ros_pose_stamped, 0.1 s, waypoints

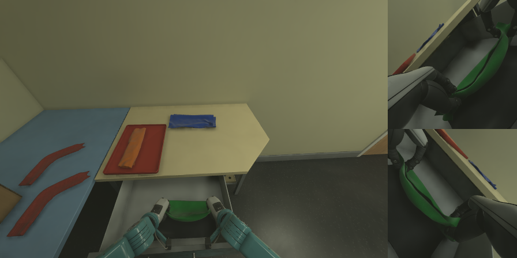R 377 -78 696, 9 2 -100, 96 27 10, 1, tips 16 40 123, 21 56 124, 4 55 124. L 373 126 691, 11 -2 -99, -98 17 -11, 1, tips 17 -38 124, 23 -54 125, 4 -54 125. Base. Head 0 41. Camera 147 0 1387, 75 0 -66, 0 -100 0
right_pose: {position: {x: 0.3767, y: -0.0777, z: 0.6956}, orientation: {x: 0.602, y: 0.797, z: 0.037, w: 0.030}}
right_gripper: {position: 0.0008}
right_thumb: {thumb_x: 0.0159, thumb_y: 0.0400, thumb_z: 0.1230}
right_index: {index_x: 0.0210, index_y: 0.0561, index_z: 0.1243}
right_middle: {middle_x: 0.0044, middle_y: 0.0555, middle_z: 0.1245}
left_pose: {position: {x: 0.3732, y: 0.1260, z: 0.6910}, orientation: {x: -0.642, y: 0.765, z: -0.042, w: 0.038}}
left_gripper: {position: 0.0006}
left_thumb: {thumb_x: 0.0167, thumb_y: -0.0385, thumb_z: 0.1237}
left_index: {index_x: 0.0225, index_y: -0.0538, index_z: 0.1254}
left_middle: {middle_x: 0.0042, middle_y: -0.0544, middle_z: 0.1246}
base: {forward: 0.0000, left: 0.0000, turn_left: 0.000}
head: {pan: 0.000, tilt: 0.720}

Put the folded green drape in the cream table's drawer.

right_pose: {position: {x: 0.3627, y: -0.0781, z: 0.6863}, orientation: {x: 0.602, y: 0.798, z: 0.022, w: 0.018}}
right_gripper: {position: 0.0000}
right_thumb: {thumb_x: 0.0171, thumb_y: 0.0551, thumb_z: 0.1169}
right_index: {index_x: 0.0203, index_y: 0.0463, index_z: 0.1204}
right_middle: {middle_x: 0.0043, middle_y: 0.0508, middle_z: 0.1223}
left_pose: {position: {x: 0.3601, y: 0.1250, z: 0.6841}, orientation: {x: -0.642, y: 0.766, z: -0.016, w: 0.015}}
left_gripper: {position: 0.0000}
left_thumb: {thumb_x: 0.0177, thumb_y: -0.0565, thumb_z: 0.1167}
left_index: {index_x: 0.0204, index_y: -0.0411, index_z: 0.1200}
left_middle: {middle_x: 0.0045, middle_y: -0.0488, middle_z: 0.1218}
base: {forward: 0.0001, left: 0.0001, turn_left: 0.000}
head: {pan: -0.006, tilt: 0.719}
